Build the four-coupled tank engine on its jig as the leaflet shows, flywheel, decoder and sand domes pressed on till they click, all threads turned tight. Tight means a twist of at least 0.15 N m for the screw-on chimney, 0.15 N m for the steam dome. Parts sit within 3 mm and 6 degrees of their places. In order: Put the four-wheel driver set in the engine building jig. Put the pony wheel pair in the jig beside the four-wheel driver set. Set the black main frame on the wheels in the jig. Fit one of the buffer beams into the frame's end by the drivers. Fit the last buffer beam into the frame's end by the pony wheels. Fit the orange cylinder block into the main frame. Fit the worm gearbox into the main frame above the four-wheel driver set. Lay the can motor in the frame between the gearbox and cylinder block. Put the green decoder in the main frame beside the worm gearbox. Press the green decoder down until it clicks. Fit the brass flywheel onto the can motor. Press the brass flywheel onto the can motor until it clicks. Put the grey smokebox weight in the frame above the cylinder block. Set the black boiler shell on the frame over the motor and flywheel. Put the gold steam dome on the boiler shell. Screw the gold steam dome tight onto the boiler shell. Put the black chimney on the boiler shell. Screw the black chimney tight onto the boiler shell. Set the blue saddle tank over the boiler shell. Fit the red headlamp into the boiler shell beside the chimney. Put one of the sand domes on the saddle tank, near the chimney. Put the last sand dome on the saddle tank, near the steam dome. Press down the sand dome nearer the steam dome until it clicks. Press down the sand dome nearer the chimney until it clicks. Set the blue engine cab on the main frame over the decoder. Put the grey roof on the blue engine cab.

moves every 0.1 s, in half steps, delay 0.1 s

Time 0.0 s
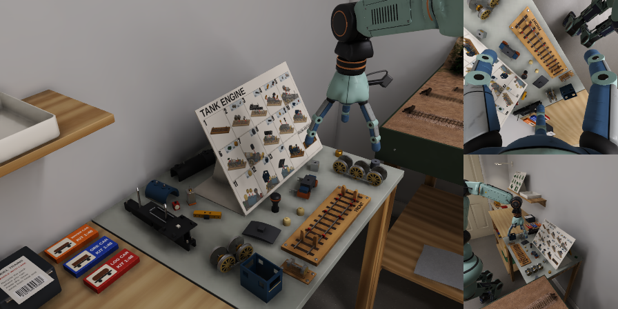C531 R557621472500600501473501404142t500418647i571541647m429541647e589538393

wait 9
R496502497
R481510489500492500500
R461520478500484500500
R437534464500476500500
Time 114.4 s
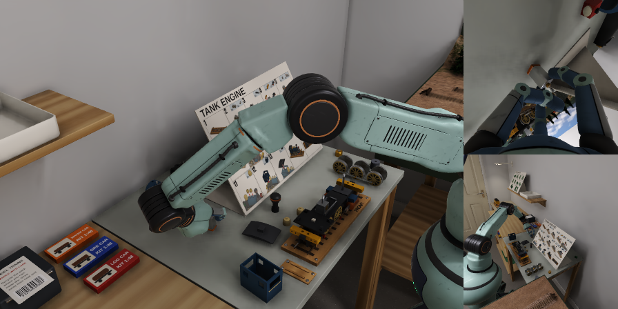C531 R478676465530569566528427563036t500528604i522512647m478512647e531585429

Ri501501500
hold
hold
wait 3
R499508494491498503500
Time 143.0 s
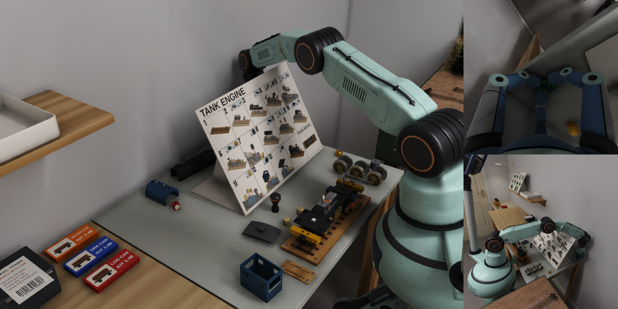C531 R513684599500600500478500402018t500492632i518511632m482510632e552592527

Rt500499500i499499500m501500500
Rt500500499i496497498m504498498
Rt500502497i493496496m507497496
Rt500504497i493496496m507496496
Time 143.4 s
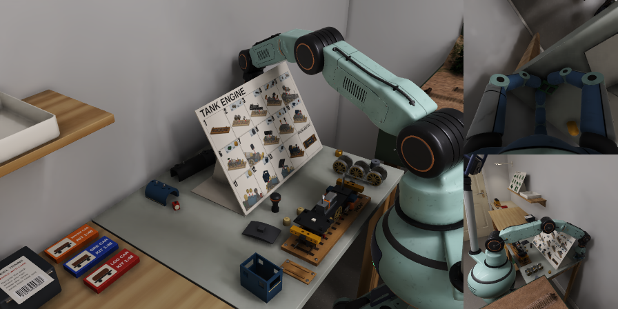C531 R513684599500600500478500402015t500492631i517509632m483509631e552592527

Rm506497497
Rt500502499
Ri494498497
hold
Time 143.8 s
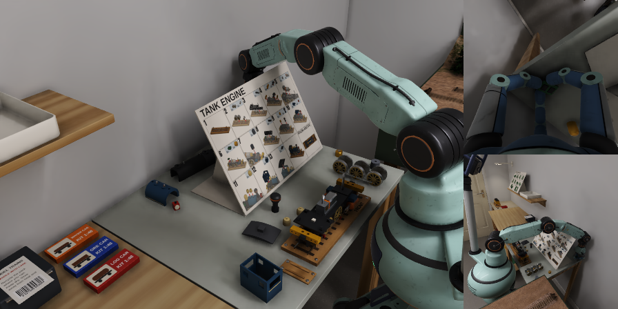C531 R513684599500600500478500402014t500493631i517509631m483508631e552592527

R500486500
R500464498m506498497
R503434496
R507406495
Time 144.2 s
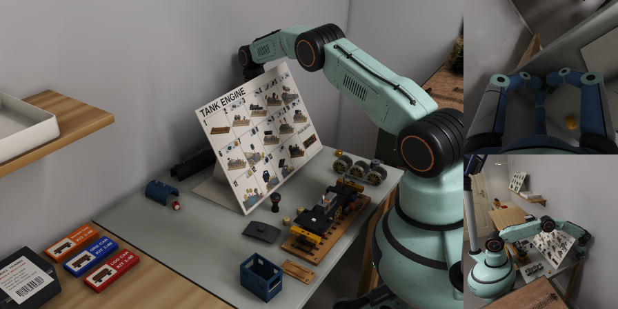C531 R513674599500600500478500402014t500493631i517509631m483508631e552587526

R507388493
R503380494
R501378494
R501382494
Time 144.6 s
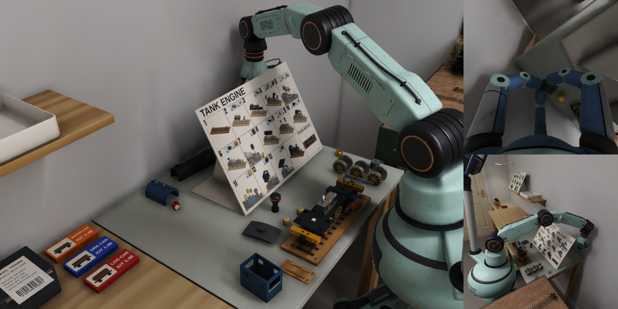C531 R514651598500600500478500402014t500493631i517509631m483508631e555576522

R501396494500504500500
R501416494500510500500
R503430490498524500500
R506430487498548500500
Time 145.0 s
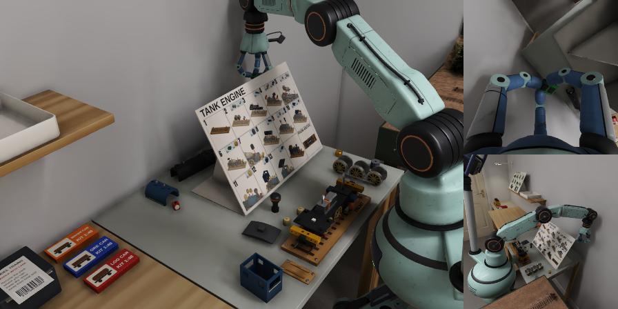C531 R515631596500600500469500405014t500493631i517509631m483508631e557571519

R507432483500564498500
R503436478500572498500
R500442476498576500500m506499497
R496450475498576500500
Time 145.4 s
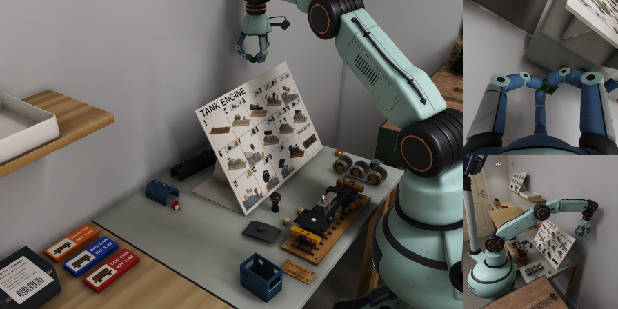C531 R515615591500600500421500439014t500493631i517509631m483509631e558565516

R490458472500576500500
R486464470500576498500m506498497
R490474460500576498500i493499497
R496484449500576500500
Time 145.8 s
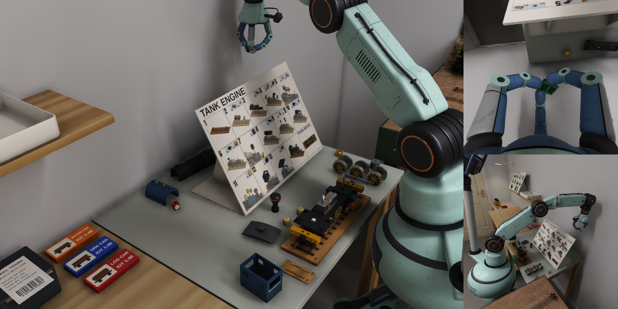C531 R513609584500600500401500486014t500493631i517509631m483509631e558559511

R504490436500576500500
R511496425500576500500
R514502419500576500500
R517506416498576500500
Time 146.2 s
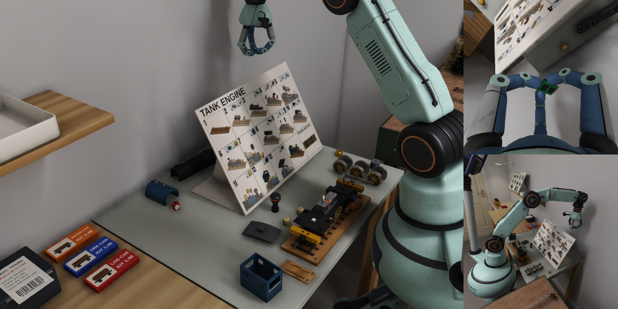C531 R515608569500600501409499542014t500493631i517509632m483509631e562544495

R517510414498576500500
R517512412500576498500
R516516409500576498500
R515520413498576500500m507499497
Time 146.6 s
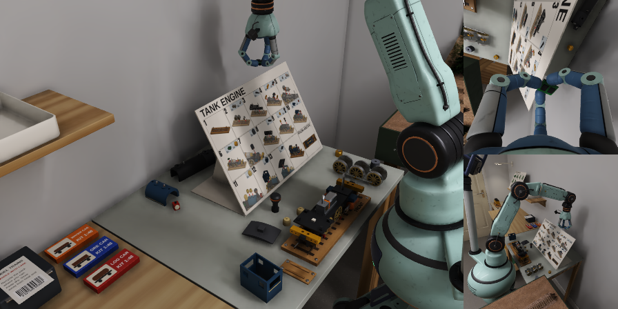C531 R518611549500600501447499585014t500493631i517509632m483509631e569534479

R512526417498578500500
R508532420500576500500i494498496
R501540423500576500500
R499548427498576500500
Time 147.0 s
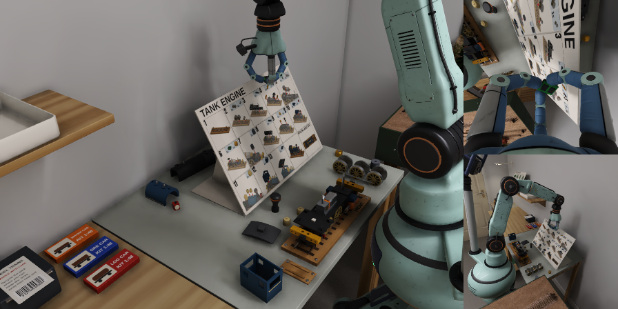C531 R519618531500600501502499600014t500493631i517509631m483509631e574529469

R494554430498576500500
R491554438500572500500
R490552446500560500500
R491546454500544500500i494498497
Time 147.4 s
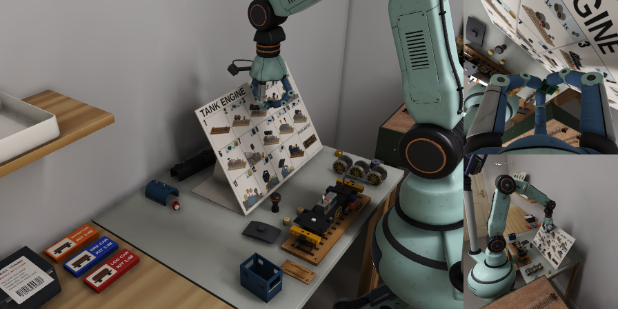C531 R517631516500600500555500584014t500493631i517509631m483509631e575528465

R491550450500526500500
R492562434
R490572420498502500500
R491578414
